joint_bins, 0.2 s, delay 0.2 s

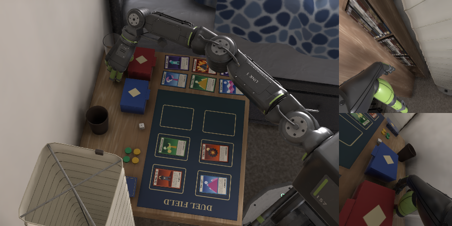R joints 57 92 -70 27 138 -76 -101, 254 -794 677, 6 -21 -98, 90 43 -4, 30, tips 15 24 125, 23 69 125, 6 70 126, -10 40 66, -21 39 60. L joints 94 -7 -57 60 43 -100 53, 585 -73 875, 0 0 -100, -100 0 0, 96, tips 15 12 123, 21 -106 124, 4 -106 125, -13 -107 122, -28 -104 102. Torso joints 138. Camera 696 18 1997, -32 -38 -87, -80 60 2

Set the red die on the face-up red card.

126 134 126 139 132 132 131 55 128 133 128 128 125 128 128 123 128 128 128 128 128 128 128 128 128 128 128 128 128 128 255 128 128 128 128 128 128 128 128 128 128 128 128 128 128 128 128
